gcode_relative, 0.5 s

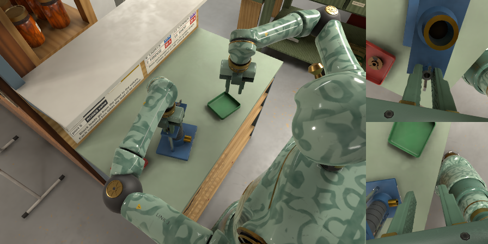R 380 -227 250, 0 0 -100, -87 -50 0, 34. L 476 26 200, 0 1 -100, -91 -42 0, 15. Base. Camera 126 295 942, 38 -37 -85, -76 -65 -5

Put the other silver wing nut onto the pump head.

T2 G91 G1 X0.8 Y2.3 Z-3.9 A0.0 B0.0 C0.0 S0.0
